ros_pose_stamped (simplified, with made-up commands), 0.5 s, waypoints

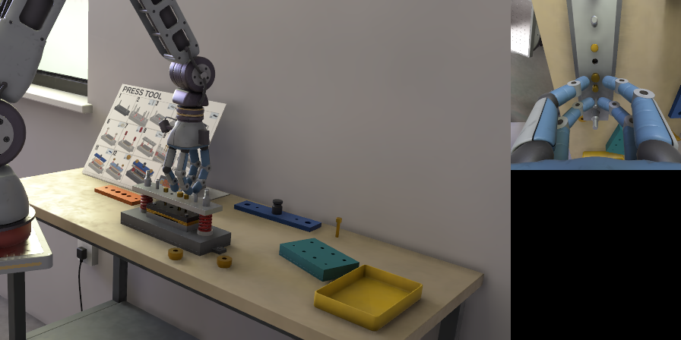R 705 58 923, 0 0 -100, 91 42 0, 18, tips 19 -16 147, 18 18 147, -18 10 146, -18 -10 146. Camera 214 -1160 1308, 46 85 -25, 89 -46 8
pose: {position: {x: 0.7055, y: 0.0583, z: 0.9235}, orientation: {x: 0.539, y: 0.842, z: -0.002, w: 0.001}}
gripper: {position: 0.0181}
thumb: {thumb_x: 0.0187, thumb_y: -0.0164, thumb_z: 0.1472}
index: {index_x: 0.0184, index_y: 0.0177, index_z: 0.1472}
middle: {middle_x: -0.0184, middle_y: 0.0097, middle_z: 0.1458}
ring: {ring_x: -0.0184, ring_y: -0.0103, ring_z: 0.1461}

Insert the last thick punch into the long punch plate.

pose: {position: {x: 0.7967, y: 0.0350, z: 0.9597}, orientation: {x: 0.466, y: 0.885, z: 0.001, w: 0.001}}
gripper: {position: 0.0298}
thumb: {thumb_x: 0.0187, thumb_y: -0.0227, thumb_z: 0.1463}
index: {index_x: 0.0184, index_y: 0.0226, index_z: 0.1464}
middle: {middle_x: -0.0184, middle_y: 0.0220, middle_z: 0.1464}
ring: {ring_x: -0.0184, ring_y: -0.0222, ring_z: 0.1461}
